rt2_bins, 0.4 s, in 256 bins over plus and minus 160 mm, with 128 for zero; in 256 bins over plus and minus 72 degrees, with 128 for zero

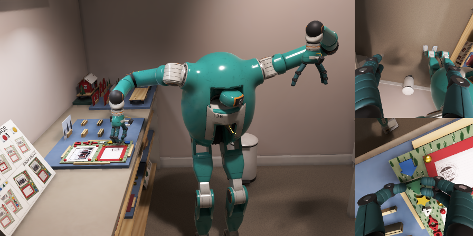R 76 -536 35, 2 -1 -100, 88 -47 2, 25, tips 0 -22 130, 12 20 131, -12 20 131. L 268 348 335, 0 0 -100, 0 -100 0, 126, tips 0 75 145, 12 -74 147, -12 -74 147. Base. Camera 1666 -434 745, -93 11 -35, 13 99 -3

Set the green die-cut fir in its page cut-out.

0 128 128 125 128 128 128 233 128 126 129 128 130 129 128 130 129 128 128 128 128 128 128 0 128 128 128 128 128 128 128 128 128 128 128 128
